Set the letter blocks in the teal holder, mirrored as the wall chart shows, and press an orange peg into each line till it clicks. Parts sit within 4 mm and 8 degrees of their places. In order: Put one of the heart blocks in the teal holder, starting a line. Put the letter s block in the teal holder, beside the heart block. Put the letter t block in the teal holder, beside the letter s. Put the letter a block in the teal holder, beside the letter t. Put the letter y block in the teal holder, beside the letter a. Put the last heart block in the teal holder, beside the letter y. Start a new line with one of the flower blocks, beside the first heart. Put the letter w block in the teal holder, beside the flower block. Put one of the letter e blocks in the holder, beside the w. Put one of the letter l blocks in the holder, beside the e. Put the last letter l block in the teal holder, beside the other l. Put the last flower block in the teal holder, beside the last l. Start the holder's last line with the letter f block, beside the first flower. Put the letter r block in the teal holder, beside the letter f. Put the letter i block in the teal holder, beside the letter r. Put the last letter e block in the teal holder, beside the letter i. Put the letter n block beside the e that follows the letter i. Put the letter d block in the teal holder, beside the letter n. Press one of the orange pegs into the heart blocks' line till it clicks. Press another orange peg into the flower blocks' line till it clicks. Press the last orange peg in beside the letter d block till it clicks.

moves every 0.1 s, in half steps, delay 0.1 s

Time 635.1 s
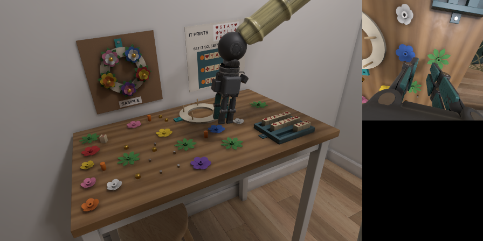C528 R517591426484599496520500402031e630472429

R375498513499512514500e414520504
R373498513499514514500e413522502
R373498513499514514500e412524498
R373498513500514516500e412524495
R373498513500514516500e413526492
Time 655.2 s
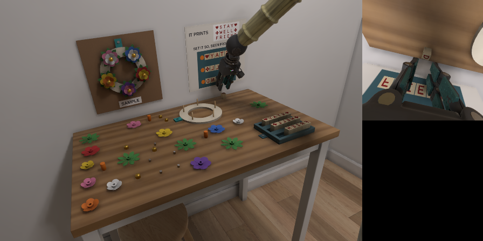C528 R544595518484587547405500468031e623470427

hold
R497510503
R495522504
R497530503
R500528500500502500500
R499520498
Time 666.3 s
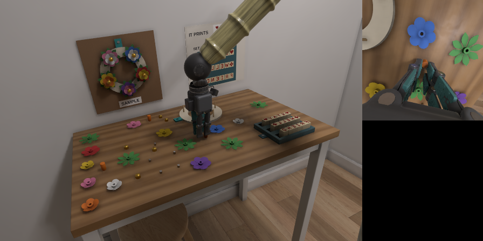C528 R509603427500600500538500408014e602471423

R513448500e535478495
R535438505e559472495
R567446509e581468494
R600468510e600472497
R620486512e612480500
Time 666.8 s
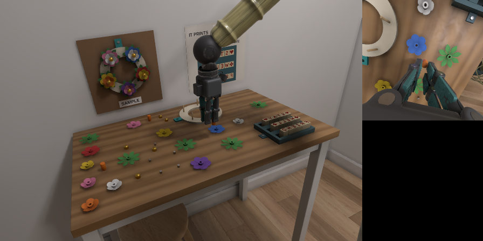C528 R522591428499600501538501408014e620463422

R627496514e615486497
R621502513e608492495
R608502511e599496493
R591504509e584500492
R575508508e565502493
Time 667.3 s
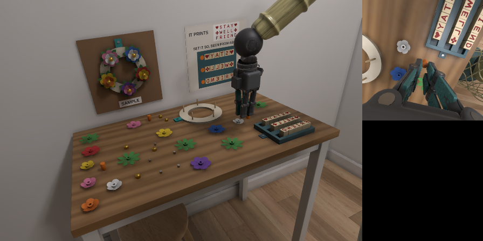C528 R553591432499600500538500408014e648461421

R555510506e546504496
R534512503
R517512501
R506510500
hold
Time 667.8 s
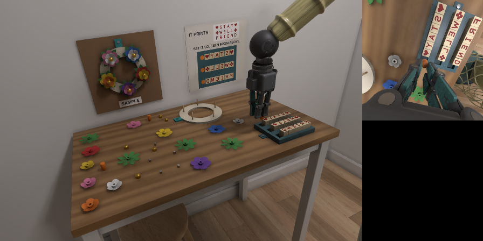C528 R561594433500600500538500408014e655462420

R500502500
hold
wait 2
R502512499
R503524500
R501530502
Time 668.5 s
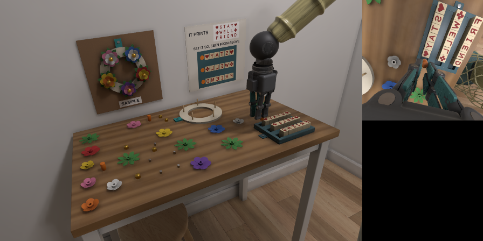C528 R562597433500600500538500408014e654463421

R500530500
R499524498
R499516498
R500520500
R502526499
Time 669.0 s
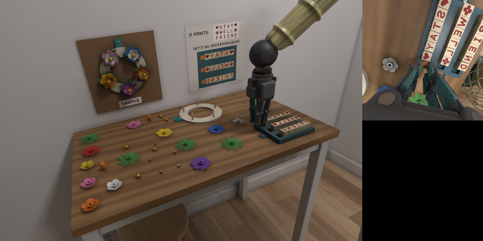C528 R561601433501600501538501408014e650463422

R503528500
R503532500e504522515
R503534500e507524515
Re507522515
hold
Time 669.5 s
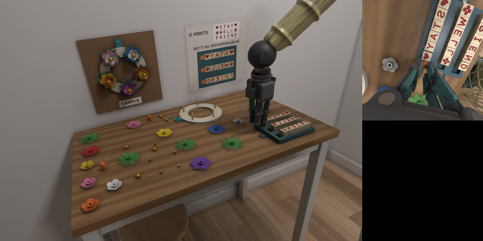C528 R561601433503600502538501408014e649463422

hold
hold
R503512500
R503492500
R503478500
R502470499e522494492
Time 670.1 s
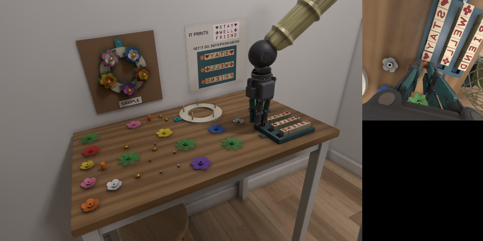C528 R562600433500600500538500408014e653463422

R499474498e513492494
R497484500e506494495
R500492500e503496497
R500496500e502498499
Re502498499
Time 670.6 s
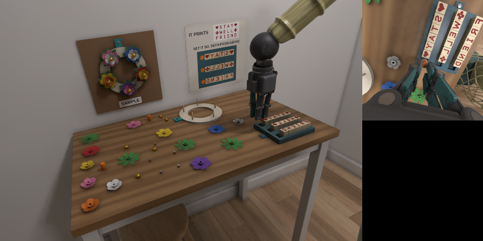C528 R562595433500600500538500408014e655462420

R499498498
hold
hold
R500500500
hold
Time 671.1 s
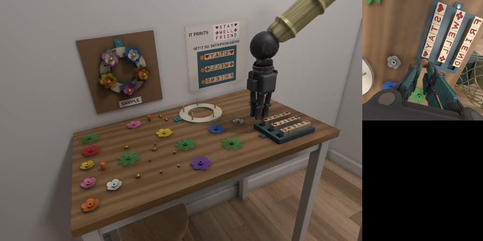C528 R562594433500600500538500408014e655462420

R500502500
R500510500
R500520500
R499528498
R499530498501500502500e489512512
R499524498e492512509
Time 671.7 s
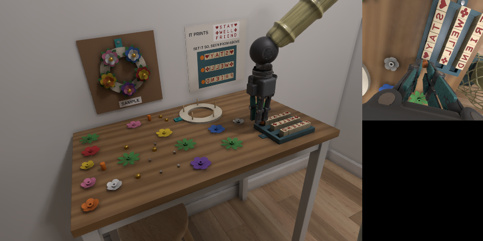C528 R562600433500600500538500408014e652464422

R500518500e492508506
R500514500e492506506
R500512500
R500512500
R500516500
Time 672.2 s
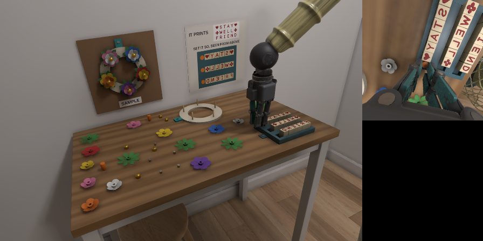C528 R562602433500600501538501408014e651465423

R500518500
hold
hold
R500506500
R502498499
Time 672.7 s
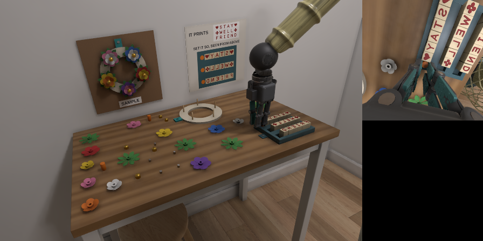C528 R562603433500600501538501408014e651465423

R502496499
R499496498
R499496498
hold
R500500500
hold
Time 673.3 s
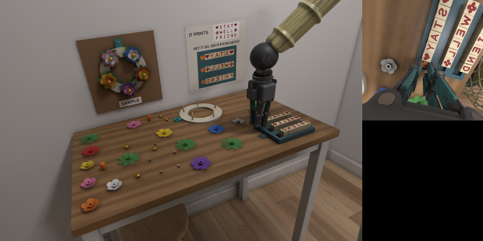C528 R562602433500600501538501408014e651465423

hold
hold
R499500498500500500513
hold
hold
hold
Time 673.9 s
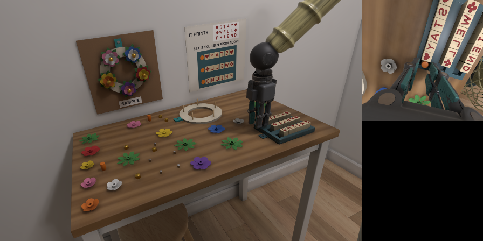C528 R562603433500600500538501408027e651465423

R500498500
R500480500500502500500
R498458501
R481440505498510504500
R458434515497518505500e509488489
R425446529496526508500e477498501
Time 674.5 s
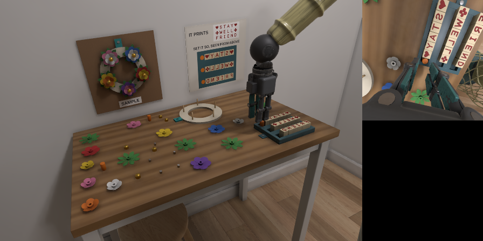C528 R559593434498600500533501406027e654461420

R398468541496534514500e445504512
R384488545497540515500e425506516
R378494547499544517500e417508513
R381498548501548520500e414506507
R381498548504550523500
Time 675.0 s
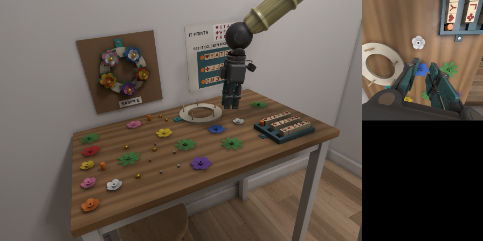C528 R531586445485599500499500400027e635463423

R381498548505552525500
R382498546506552523500
R382498546510552521500
R385496547511550519500e368480451
R384496545511548517500e362488444
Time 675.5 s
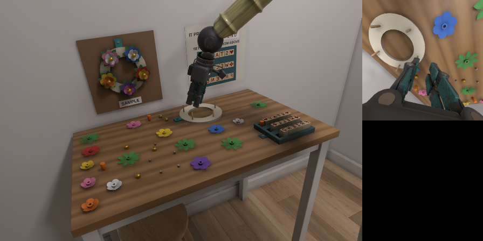C528 R499586458470594516453500412027e604459415

R384498545513546515500e352496436
R383498544513540513500e355508433
R384498542512534511500e365526441
R394506539511526509500e386540457
R406512534508518506500e407550473
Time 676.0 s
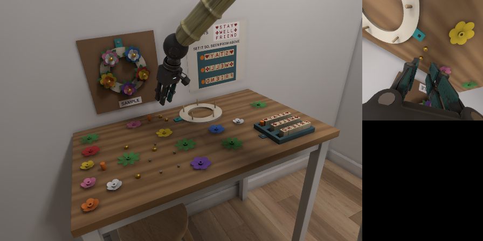C528 R466585470469588536423500436027e570465402

R425524526505510503500e430554488
R446534519504504502500e450552500
R471536512e469538503
R488530505e482522500
R496518501e490512498
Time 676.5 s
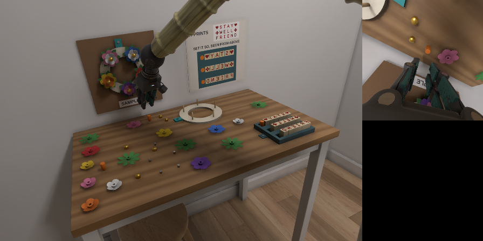C528 R453592474470587539420500439027e558477402

R500510500e494506500
hold
hold
R500500500
hold
hold
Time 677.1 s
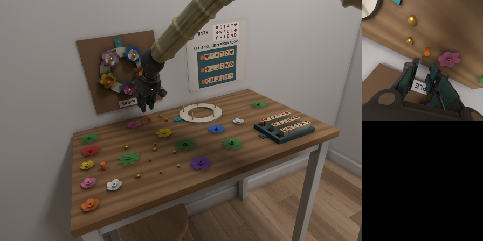C528 R453594475470587540421500439027e557477402

R502508499
R503518495
R503526495
R503528497
R502522499
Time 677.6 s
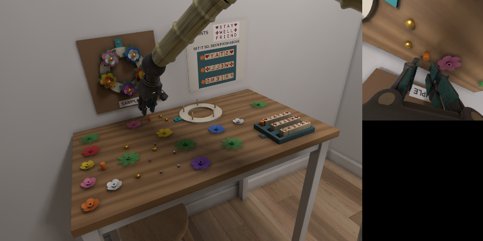C528 R454600474470587540421500439027e556479402

R500514500
R499506498
hold
hold
hold
R500500500500500500473
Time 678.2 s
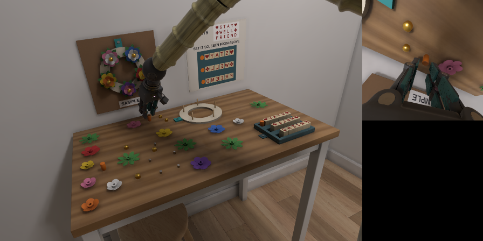C528 R454601474470587540421500439027e555480402

hold
hold
hold
R500492500
R500474500
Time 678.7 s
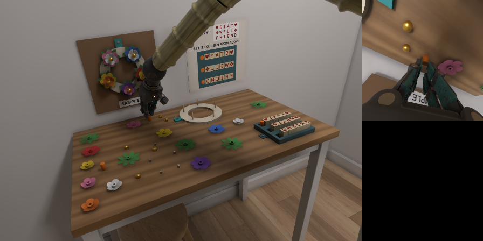C528 R454601474470587540421500439014e555480402

R506452498
R515432493500496500500
R536428483500490500500e559440505
R569444471500484500500
R596468459498478501500
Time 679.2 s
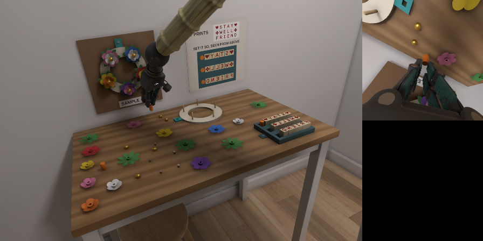C528 R462586470467586538425500434014e567466401

R608486451497474500500
R611496449499472498500
R611502449499468498500
R611502449499466498500e629472538
R611500449499464498500e645486548
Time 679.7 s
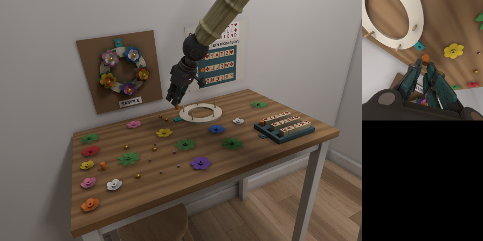C528 R491584457458586528445501417014e594451404

R612500450499462498500e657500554
R611502449497460500500e660510551
R611502449497458500500e656514539
R613502447499458498500e652518529
R613500447499460498500e651524522
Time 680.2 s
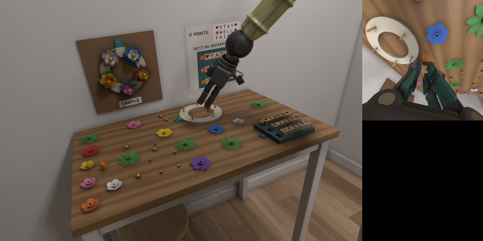C528 R521584444451586512478501402014e632450413

R613502447499460498500e647526513
R613502447499460498500e649534506
R613502447497462500500e657548504
R609504450497464500500e659564503
R596506456499466498500e641570500
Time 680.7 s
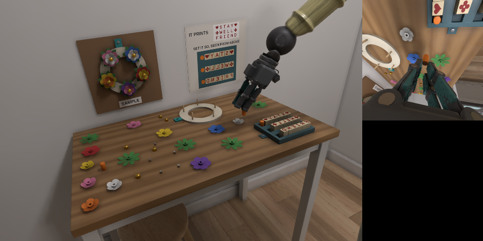C528 R554584429450586493516501401014e672460414

R581514463499470498500e617570499
R564522470499474498500e585564502
R544526478499478498500e555554506
R525526487500480497500e529544512
R510522494500486497500e512530514
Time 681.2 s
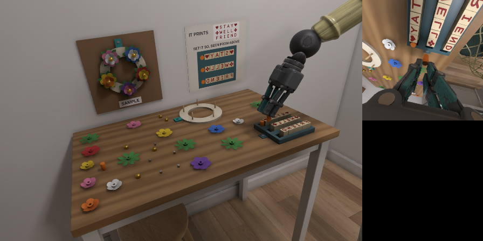C528 R567590423453587482536500407014e693475415

R503516497e501514510
R499508498500498500500e498504504
Re498500501
R500500500
hold
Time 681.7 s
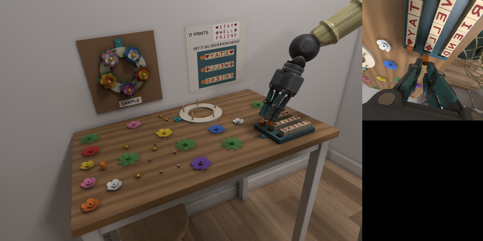C528 R567592423454587481538500407014e694477416

hold
R499512498
R499524498
R499530498498500501500
R500528500
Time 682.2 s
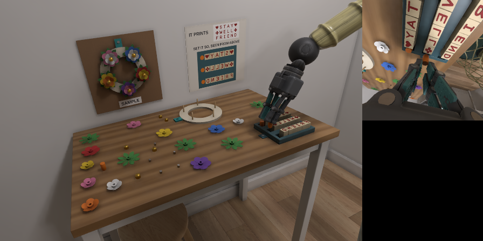C528 R567596423453586481538500408014e692479418

R500522500
R500518500
R499524498
R499528498
R496530498
